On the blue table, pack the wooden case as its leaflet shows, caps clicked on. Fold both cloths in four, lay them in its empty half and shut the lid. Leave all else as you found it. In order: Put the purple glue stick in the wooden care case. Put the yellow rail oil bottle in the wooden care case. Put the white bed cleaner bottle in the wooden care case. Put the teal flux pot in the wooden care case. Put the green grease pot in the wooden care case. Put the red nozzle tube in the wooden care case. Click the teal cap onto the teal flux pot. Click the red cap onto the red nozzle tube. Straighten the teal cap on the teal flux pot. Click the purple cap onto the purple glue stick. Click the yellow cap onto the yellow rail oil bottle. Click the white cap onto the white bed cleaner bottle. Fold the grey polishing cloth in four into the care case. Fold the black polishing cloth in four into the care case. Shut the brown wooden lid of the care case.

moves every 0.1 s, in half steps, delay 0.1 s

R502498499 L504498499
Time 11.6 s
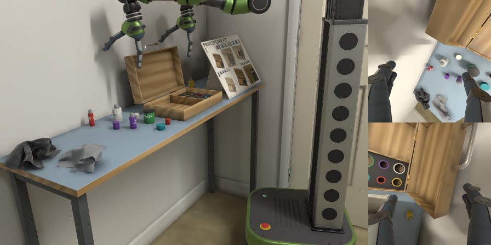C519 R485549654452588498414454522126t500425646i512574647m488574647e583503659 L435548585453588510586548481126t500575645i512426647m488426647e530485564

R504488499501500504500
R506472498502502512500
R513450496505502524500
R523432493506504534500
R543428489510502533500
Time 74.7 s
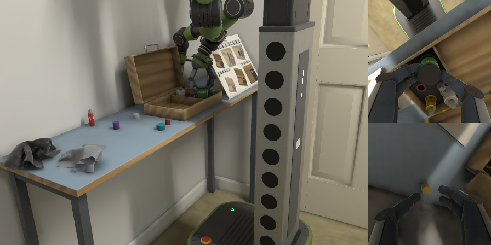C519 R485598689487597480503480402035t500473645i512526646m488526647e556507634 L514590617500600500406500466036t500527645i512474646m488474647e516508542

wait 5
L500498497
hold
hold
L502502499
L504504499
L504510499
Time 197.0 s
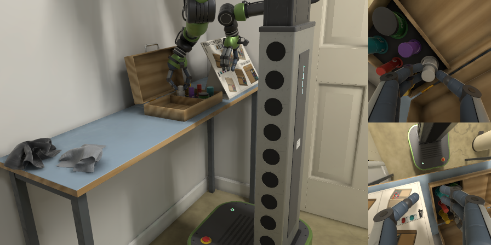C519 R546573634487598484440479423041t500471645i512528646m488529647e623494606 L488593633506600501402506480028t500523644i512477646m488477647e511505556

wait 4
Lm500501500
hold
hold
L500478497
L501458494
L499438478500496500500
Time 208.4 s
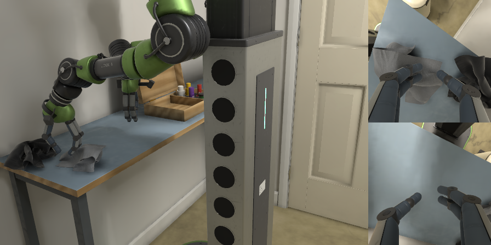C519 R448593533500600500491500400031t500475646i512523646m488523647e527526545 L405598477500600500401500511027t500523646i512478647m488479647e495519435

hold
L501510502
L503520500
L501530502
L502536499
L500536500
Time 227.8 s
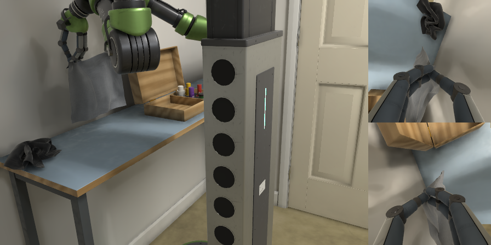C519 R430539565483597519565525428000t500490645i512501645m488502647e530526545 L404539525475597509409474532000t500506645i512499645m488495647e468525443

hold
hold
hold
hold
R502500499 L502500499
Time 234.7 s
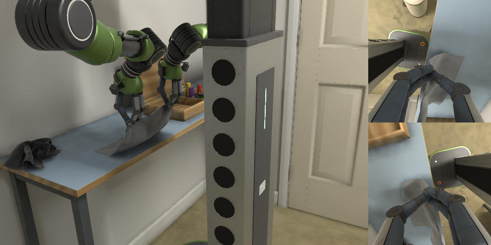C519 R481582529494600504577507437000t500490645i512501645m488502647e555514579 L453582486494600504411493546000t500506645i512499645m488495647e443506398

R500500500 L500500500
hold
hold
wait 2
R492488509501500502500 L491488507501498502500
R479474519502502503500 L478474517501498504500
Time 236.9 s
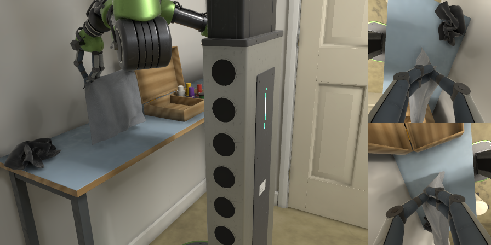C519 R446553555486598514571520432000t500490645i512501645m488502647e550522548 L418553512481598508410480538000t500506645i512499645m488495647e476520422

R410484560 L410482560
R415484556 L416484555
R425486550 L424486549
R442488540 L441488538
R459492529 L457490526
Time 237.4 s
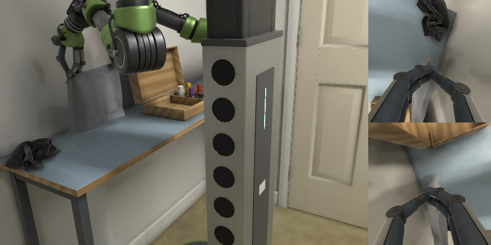C519 R429550567485598514571520433000t500490645i512501645m488502647e532525544 L401550523481598508410480538000t500506645i512499645m488495647e470525441

R477494516 L477492516
L489496506
hold
R500498500
hold
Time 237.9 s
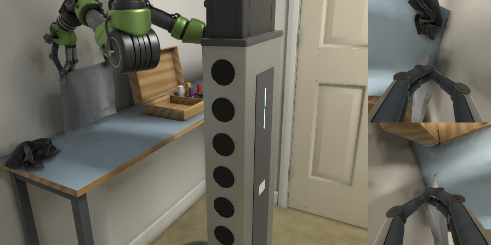C519 R424549571485598514571520433000t500490645i512501645m488502647e526526544 L395549526481598508410479538000t500506645i512499645m488495647e467526447

hold
hold
hold
hold
hold
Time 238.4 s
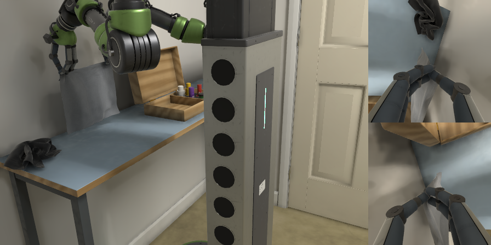C519 R423549571485598514571520433000t500490645i512501645m488502647e526526544 L395549527481598508410479538000t500506645i512499645m488495647e467526447

hold
hold
hold
hold
hold
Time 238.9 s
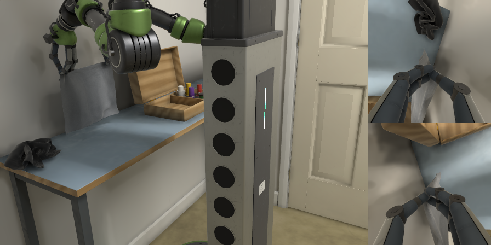C519 R423549571485598514571520433000t500490645i512501645m488502647e526526544 L395549526481598508410479538000t500506645i512499645m488495647e467526447

hold
R517498489 L518498491
R534498479499500498500 L535498480499500498500
R559500465496500495500 L557498466498500494500
R576498454495500494500 L576500454497500492500
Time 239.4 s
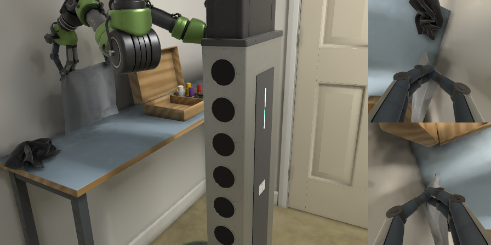C519 R425549570485598514571520433000t500490645i512501645m488502647e528526544 L396549526481598508410479538000t500506645i512499645m488495647e468525446

R588498447492500493500 L587500445495500491500
R593498443492500493500 L593500443495500491500
R594500445492500493500 L594500442495500491500
R594500445494500492500 L593500443495500491500
R593502443493498491500 L593502443496502488500
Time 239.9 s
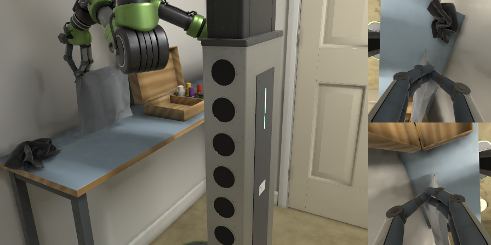C519 R441549560489599510572515432000t500490645i512501645m488502647e541524545 L412549516486599506409485539000t500506645i512499645m488495647e473523433

R593504443491498489500 L591504442495502486500
R591506442487496487500 L591506442493504485500
R590508443487496487500 L589508441492504483500
R584508445487496487500 L584510445492504483500
R576508451487496487500 L575510450492504483500
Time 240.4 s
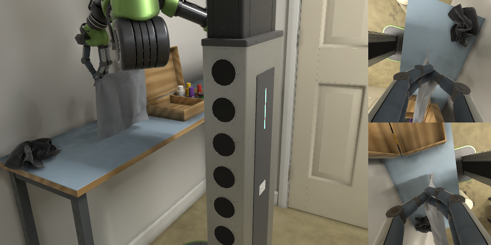C519 R458550549495600504573506432000t500490645i512501645m488502647e555521550 L430550505494600503409494541000t500506645i512499645m488495647e475519418

R559508462491498489500 L559508462495504486500
R542506472493498491500 L542506472495502491500
R517510489 L519508488
R495514504499498498500 L495514504
R475522517 L475522517500500500500
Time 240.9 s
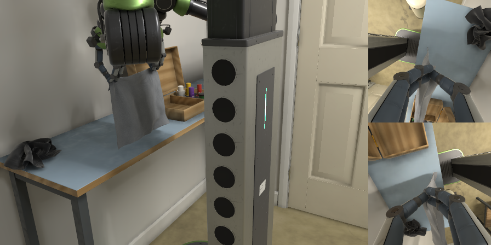C519 R469552542502600498575497434000t500490645i512501645m488502647e561518556 L441551498502600499409502542000t500506645i512499645m488495647e472515409

R461526525502500503500 L461528525502500503500
R455532530504500505500 L453532531504500505500
R452534532505500506500 L451534531503500508500
R452536532505500506500 L452536532503500508500
R452538532506500508500 L452536532505500509500
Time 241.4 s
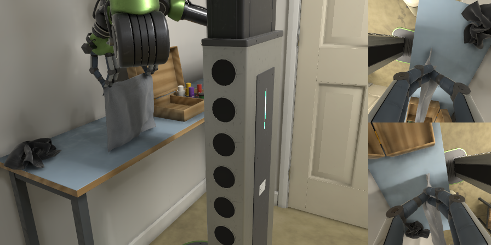C519 R463557546501600499575499434000t500490645i512501645m488502647e558519551 L434557502501600500409501542000t500506645i512499645m488495647e476517414

R453538531507500509500 L453538531506500511500
R453540531507500509500 L453538531506500511500
R453540531507500509500 L453540531506500511500
R453540531507500509500 L453540531506500511500
R453540531509500511500 L452540530504500512500
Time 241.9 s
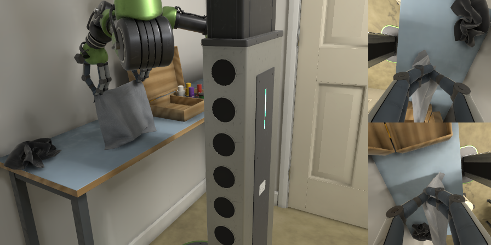C519 R453564552496600503575505434000t500490645i512501645m488502647e554521547 L425564509495600503410494542000t500506645i512499645m488495647e477519420

R455540530510500510500 L454540528504500512500
R455540530510500510500 L453540531505500514500
R455540530510500510500 L455540530507500512500
R455540530507500509500 L453540531507500512500
R455540530507500509500 L455540530506500511500
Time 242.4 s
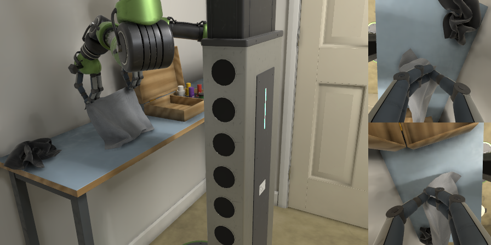C519 R444572559490599509574514435000t500490645i512501645m488502647e549522545 L415572515487599506410486542000t500506645i512499645m488495647e476521426

R452540530507500509500 L455540530506500511500
R455540530507500509500 L455540530506500511500
R456538529507500509500 L458538528506500511500
R463534524507500509500 L461532525505500509500
R470526521 L470526521503502508500
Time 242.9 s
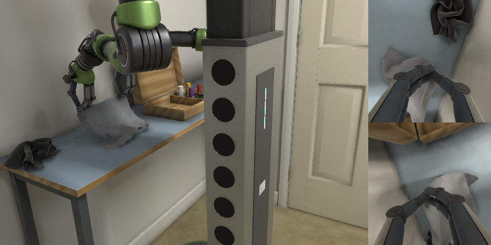C519 R435580564484598514573521435000t500490645i512501645m488502647e543524544 L406580521480598510412478541000t500506645i512499645m488495647e474523432

R480518513505500506500 L478518514502500506500
R489510509
hold
hold
hold
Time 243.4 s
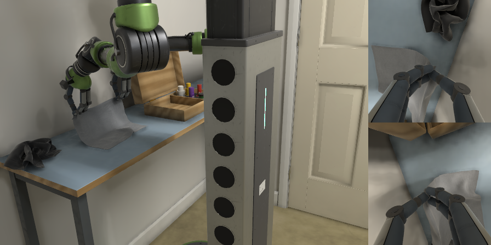C519 R431584567481597517572526436000t500490645i512501645m488502647e540524544 L402583524477597511412474541000t500506645i512499645m488495647e473524436

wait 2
R505506496501500502500 L506508495502502503500
R509516493504500505500 L513516490502502506500
R516526488508500507500 L523526484505500509500
R524532482509500508500 L531532478506500511500
R530532477509500511500 L539532472507500512500
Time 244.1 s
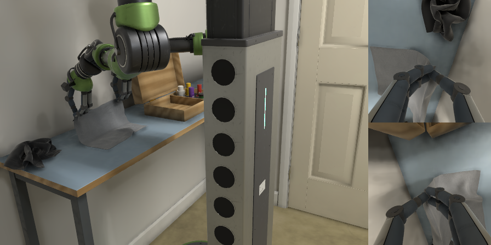C519 R431586567479596518572528436000t500490645i512501645m488502647e541524544 L403585523475596512413472541000t500506645i512499645m488495647e473523434

R536532475509500511500 L545532470505500514500
R539528472509500511500 L547528469505500514500
R542528472509500511500 L549528469505500514500
R542528472509500511500 L549528469507500512500
R540530474509500511500 L548530468507500512500
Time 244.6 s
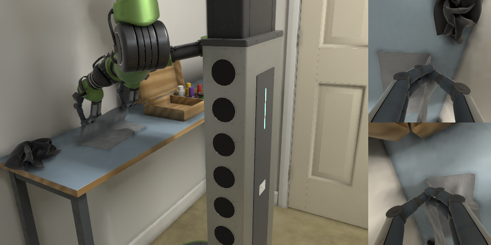C519 R437591562473593524570536438000t500490645i512501645m488502647e548523547 L411591517467593516416463539000t500506645i512499645m488495647e474521425

R539532475509500508500 L545532470506500511500
R537536476509500508500 L542538472506500511500
R534540476509498508500 L539542475505500509500
R534544479507498509500 L537544476505500509500
R532544480506500508500 L534542479505500509500
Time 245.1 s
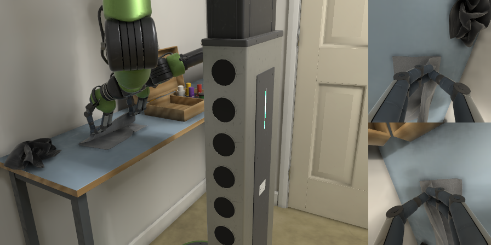C519 R445598558467590529567544440000t500490645i512501645m488502647e551522552 L419598512460589519419455538000t500506645i512499645m488495647e470519418

R529540482505500506500 L531538481505502509500
R523530484504500505500 L523530484
R517522489 L517522489
R509512493501500502500 L509512493501500502500
L505506496
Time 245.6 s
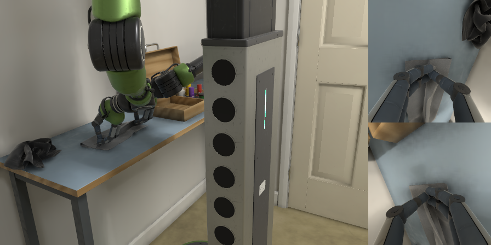C519 R450605554463587532565549442000t500490645i512501645m488502647e550521556 L424605509455587522422450537000t500506645i512499645m488495647e464519417

hold
hold
hold
R503498498t500520490 L506498498t500481489m500518491
R506496495t500514493i500494496m500491494 L508496497t500488493i500506496m500511494
Rt500502498i500506499m500504498 Lt500501498i500494500m500498498
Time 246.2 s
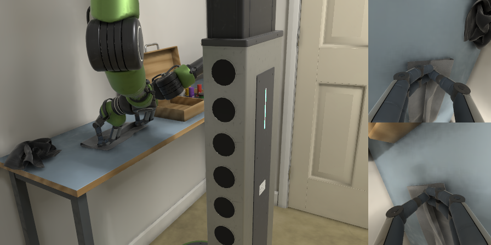C519 R450606554463587533565550442000t500490645i512501645m488502647e550521556 L425605508455587522422450537000t500506645i512499645m488495647e463519417

R506498498t500493501i500515501m500514500 L505496496t500511501i500485502m500489500
Rt500491502i500515502m500515501 Lt500513502i500485502m500488500
Rt500491502m500513502 Lm500489501
Rt500496500m500505500 Lt500504501m500495501
Rt500499500i500501500m500501500 Lm500499500
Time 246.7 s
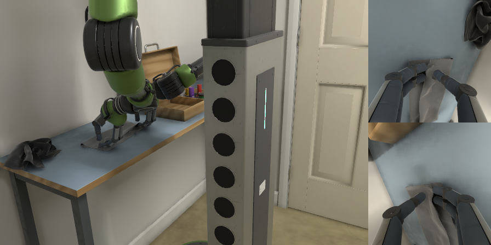C519 R451605554463587533565550442016t500483646i512516647m488516647e550521557 L426605508455587522422450537016t500517645i512485646m488484646e462519417

hold
hold
R508492494499500498500 L508494494498500497500
R517484489496500495500 L516484488495500494500
R528470484491502489500 L524470482493498488500
R532458483486502485500 L524458476491496482500
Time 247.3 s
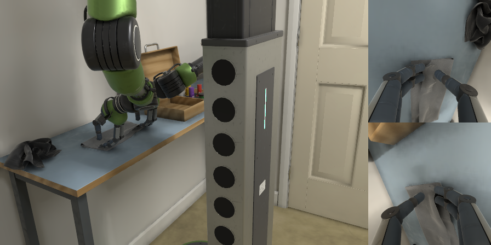C519 R452604553464588532566548442018t500482646i512517647m488517647e551521557 L427604507456588521421452537018t500518646i512483647m488483646e462518416

R533448487481506479500 L519448472489494476500
R531442494479508476500 L509442473488492471500
R526440498476508476500 L502442476487492470500
R520444500477508477500 L496444478488492471500
R514454502481506482500 L495454484492494476500
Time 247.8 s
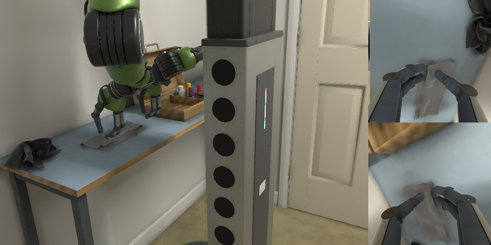C519 R458595551478595521568531434018t500482646i512517647m488517647e557519559 L430594501471595512412469537018t500518646i512483647m488483646e465515409

R510466503487504487500 L496464488494496482500
R506480501
R503490500496502495500
R502496499
hold
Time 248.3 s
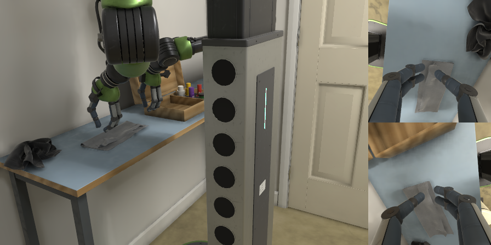C519 R460589551485598515569521430018t500482646i512517647m488517647e560518556 L429589500480598508409479536018t500518646i512483647m488483646e472514408

R500498500500500500500
hold
R498500501 L498500501
R491506502498496497500 L493506508498500494500
R479512506492490493500 L486512518495502491500
R463520508487482487500 L477520533492506483500
